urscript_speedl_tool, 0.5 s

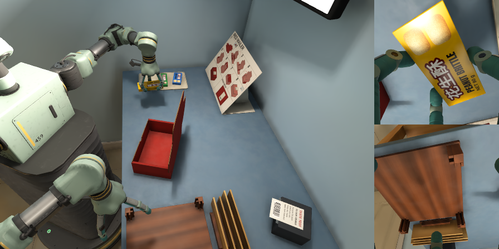R -163 715 276, 20 98 1, 50 -11 86, 142, tips 0 -82 147, 71 41 147, -70 41 147. L -143 735 925, 0 100 0, -27 0 96, 65, tips 0 48 147, 31 -18 146, -31 -19 146. Base. Camera 870, 4 74 67, 100 -5 0

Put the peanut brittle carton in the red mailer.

speedl(in_tool([0.000, 0.000, 0.000, 0.00, 0.00, 0.00]), a=5) # right
rq_move(0) # right
set_thumb([0.000, 0.000, 0.000]) # right
set_index([0.000, 0.000, 0.000]) # right
set_middle([0.000, 0.000, 0.000]) # right
speedl(in_tool([0.007, -0.110, -0.001, 0.01, 0.00, 0.71]), a=5) # left
rq_move(166) # left
set_thumb([0.000, 0.000, 0.000]) # left
set_index([0.000, 0.000, 0.000]) # left
set_middle([0.000, 0.000, 0.000]) # left
set_base([0.000, 0.000, 0.000])
